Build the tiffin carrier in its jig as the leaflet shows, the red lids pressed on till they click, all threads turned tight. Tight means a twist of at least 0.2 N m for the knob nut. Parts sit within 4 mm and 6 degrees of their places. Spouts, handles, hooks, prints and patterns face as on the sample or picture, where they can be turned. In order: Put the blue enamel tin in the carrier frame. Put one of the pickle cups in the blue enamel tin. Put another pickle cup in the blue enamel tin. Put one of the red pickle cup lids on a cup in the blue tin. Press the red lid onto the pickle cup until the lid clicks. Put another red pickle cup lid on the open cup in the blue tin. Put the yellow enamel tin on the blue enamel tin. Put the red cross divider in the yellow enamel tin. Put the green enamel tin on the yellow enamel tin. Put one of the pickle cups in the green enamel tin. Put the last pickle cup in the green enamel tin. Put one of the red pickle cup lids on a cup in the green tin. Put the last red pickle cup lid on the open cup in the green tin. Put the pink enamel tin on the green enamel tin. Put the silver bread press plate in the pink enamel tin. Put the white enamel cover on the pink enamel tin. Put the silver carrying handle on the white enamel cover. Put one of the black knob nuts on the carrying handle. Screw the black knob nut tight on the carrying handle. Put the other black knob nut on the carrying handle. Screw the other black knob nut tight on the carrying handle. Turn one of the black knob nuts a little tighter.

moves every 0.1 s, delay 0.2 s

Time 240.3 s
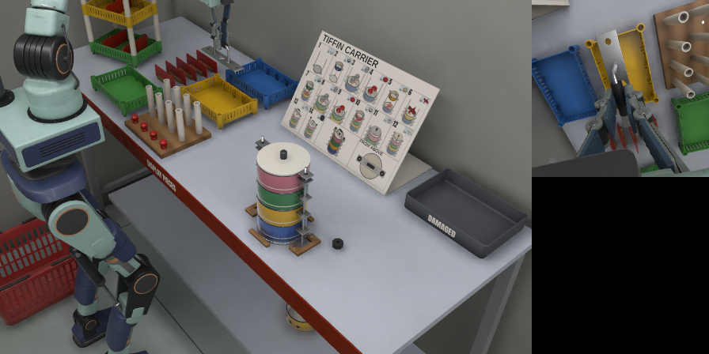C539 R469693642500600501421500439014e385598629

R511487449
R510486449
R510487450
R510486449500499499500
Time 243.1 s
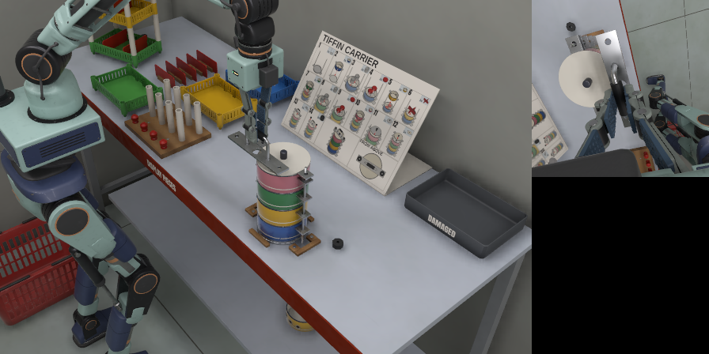C539 R495676504500600500422500438014e432609567

R516499509
R526500515
R530501518e515519498
R525503514
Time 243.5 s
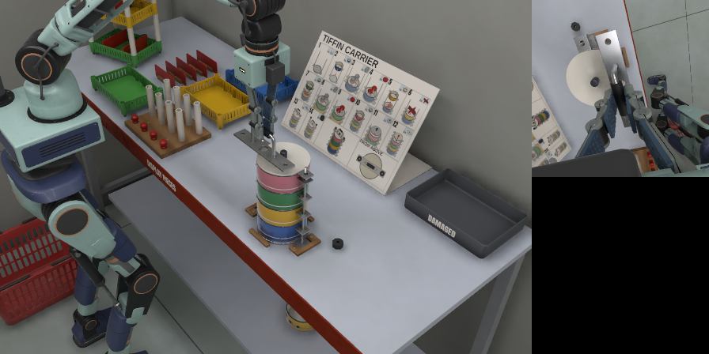C539 R499675507500600500422500438014e434611567

R517505510
R507503504
R502500501
hold
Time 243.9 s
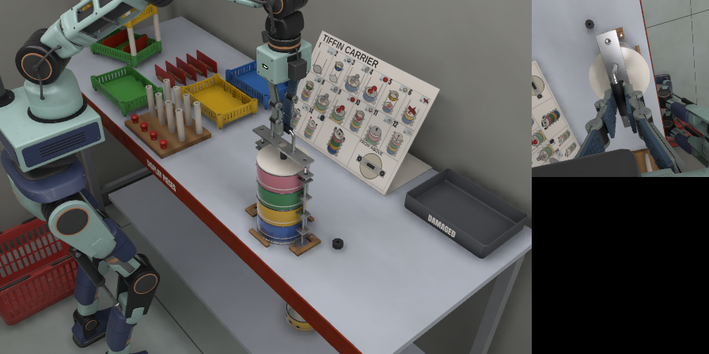C539 R509677512499600500422500438014e439618565

R500500500
hold
R500502500
R500504499
R500505499
